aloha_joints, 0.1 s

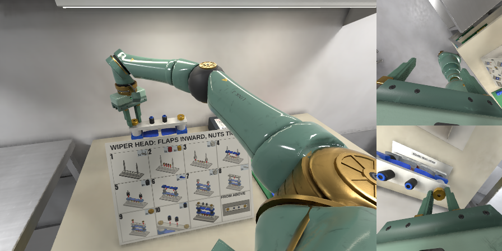R joints 100 33 -97 50 -118 109 163, 610 -329 210, 0 1 -100, 1 100 1, 29. L joints 145 52 -119 98 163 -123 84, 425 304 401, 0 0 -100, 0 -100 0, 110. Torso joints 394. Base. Head -49 35. Camera 106 -66 567, 54 -61 -58, -75 -66 0
[2.532, 0.902, -2.070, 1.713, 2.852, -2.144, 1.462, 1.00, 1.744, 0.574, -1.694, 0.874, -2.068, 1.904, 2.837, 0.26, 0.394, 0.000, 0.000, 0.000, -0.850, 0.619]

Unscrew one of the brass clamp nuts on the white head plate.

[2.532, 0.901, -2.070, 1.713, 2.852, -2.144, 1.463, 1.00, 1.743, 0.574, -1.696, 0.873, -2.066, 1.902, 2.818, 0.00, 0.394, 0.000, 0.000, 0.000, -0.848, 0.620]
